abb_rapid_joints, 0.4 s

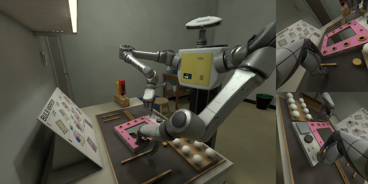R joints 92 55 -98 128 -134 55 -97, 487 -84 63, 0 0 -100, 88 47 0, 8, tips 16 33 134, 17 66 136, 7 48 68, -11 46 61. L joints 95 46 -134 83 41 31 50, 714 119 49, 7 -25 -97, -27 93 -26, 27, tips 14 -21 134, 16 -81 135, 7 -47 81, -11 -43 71. Torso joints 685. Base. Camera 1000 444 426, -59 -75 -29, -77 63 -5
T_ROB_R: MoveAbsJ [91.8,55.3,-98.4,128.1,-134.4,54.5,-96.9], vmax, fine, tool0;
T_ROB_R: g_MoveTo 8.1;
T_ROB_R: Set_thumb [15.7,33.0,133.9];
T_ROB_R: Set_index [17.0,66.4,135.7];
T_ROB_R: Set_middle [7.3,48.3,68.5];
T_ROB_R: Set_ring [-10.8,45.8,61.3];
T_ROB_L: MoveAbsJ [94.8,46.4,-134.1,82.7,41.3,31.1,50.1], vmax, fine, tool0;
T_ROB_L: g_MoveTo 27.1;
T_ROB_L: Set_thumb [13.6,-20.5,134.1];
T_ROB_L: Set_index [16.1,-80.9,135.4];
T_ROB_L: Set_middle [6.9,-46.8,80.5];
T_ROB_L: Set_ring [-10.7,-43.4,71.4];
Set_torso [685.4];
Set_base [0.0,0.0,0.0];

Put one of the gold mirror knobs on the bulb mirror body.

T_ROB_R: MoveAbsJ [91.1,54.6,-98.9,127.2,-134.3,54.2,-97.4], vmax, fine, tool0;
T_ROB_R: g_MoveTo 0.0;
T_ROB_R: Set_thumb [16.7,39.5,132.4];
T_ROB_R: Set_index [18.0,59.5,133.7];
T_ROB_R: Set_middle [7.3,48.3,68.7];
T_ROB_R: Set_ring [-10.9,46.2,61.4];
T_ROB_L: Set_thumb [13.4,-20.7,134.4];
T_ROB_L: Set_index [16.5,-81.7,135.2];
T_ROB_L: Set_middle [6.1,-46.8,80.4];
T_ROB_L: Set_ring [-10.7,-43.4,72.2];
